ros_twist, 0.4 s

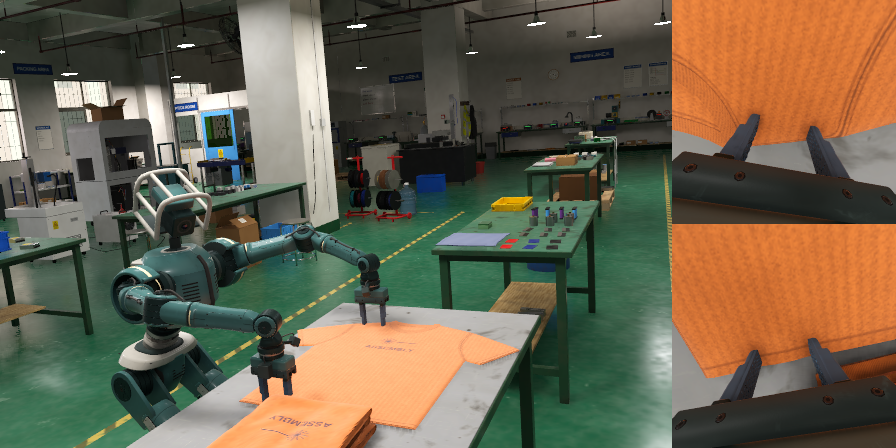R 603 -318 815, 0 0 -100, 100 -1 0, 60. L 597 312 814, 0 1 -100, -100 0 0, 61. Base. Camera 1489 -1554 1512, -47 87 -16, 88 46 -9

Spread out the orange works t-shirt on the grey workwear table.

right_twist: {linear: {x: -0.001, y: -0.001, z: 0.001}, angular: {x: 0.00, y: -0.01, z: 0.00}}
right_gripper: {position: 0.056}
left_twist: {linear: {x: 0.000, y: 0.000, z: -0.001}, angular: {x: 0.01, y: 0.01, z: 0.00}}
left_gripper: {position: 0.055}
cmd_vel: {linear: {x: 0.000, y: 0.000}, angular: {z: 0.000}}
